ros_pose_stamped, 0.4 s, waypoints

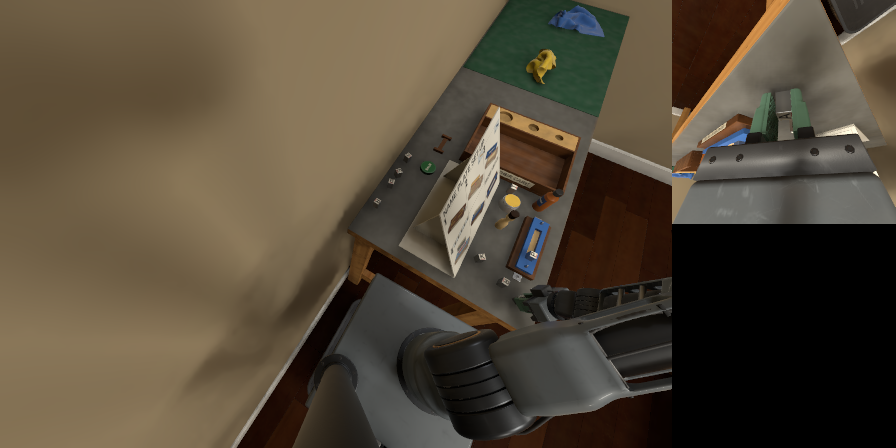R 367 -207 31, 13 20 -97, -83 56 1, 19. Base. Head 31 65. Camera -8 198 791, 36 22 -90, 52 -86 0
pose: {position: {x: 0.3667, y: -0.2070, z: 0.0310}, orientation: {x: -0.463, y: 0.878, z: 0.058, w: 0.103}}
gripper: {position: 0.0193}
base: {forward: 0.0000, left: 0.0000, turn_left: 0.000}
head: {pan: 0.545, tilt: 1.131}

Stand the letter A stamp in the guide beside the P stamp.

pose: {position: {x: 0.4004, y: -0.2062, z: 0.0774}, orientation: {x: -0.621, y: 0.777, z: 0.050, w: 0.084}}
gripper: {position: 0.0113}
base: {forward: 0.0001, left: 0.0000, turn_left: 0.000}
